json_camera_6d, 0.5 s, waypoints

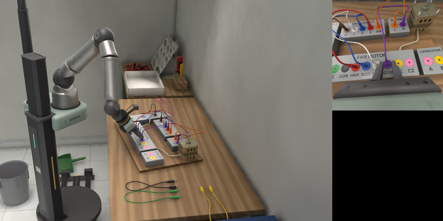R -133 127 1720, 56 62 55, 36 42 -83, 23. Base. Camera 1805, 5 -90 -43
{"arm": {"position": [-0.133, 0.127, 1.720], "rotation": [0.750, -0.661, -0.010, 0.359, 0.419, -0.834], "gripper": 0.023}, "base": [0.000, 0.000, 0.000]}

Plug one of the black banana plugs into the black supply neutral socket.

{"arm": {"position": [-0.153, 0.001, 1.647], "rotation": [0.750, -0.662, -0.010, 0.359, 0.419, -0.834], "gripper": 0.023}, "base": [0.000, 0.000, 0.000]}
